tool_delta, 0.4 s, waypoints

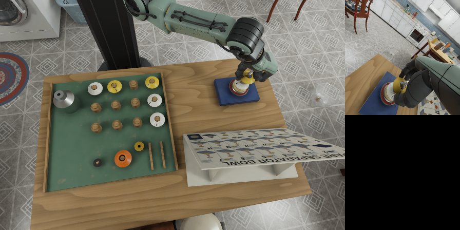R 318 577 377, 0 100 0, 99 0 15, 50, tips 19 21 149, 30 89 150, 7 90 149, -13 52 67. Base. Camera 707, 6 94 35, 100 -6 0

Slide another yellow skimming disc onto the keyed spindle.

R502497508500500504485t500515498i499493499m500493498r500500500
